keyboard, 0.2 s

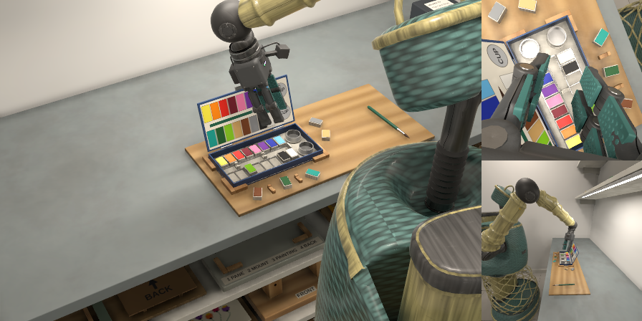R 64 933 1288, 37 93 -6, -18 1 -98, 38. Camera 1827, 0 64 77, 100 1 0

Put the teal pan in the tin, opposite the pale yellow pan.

> d8 f9 s7 q8
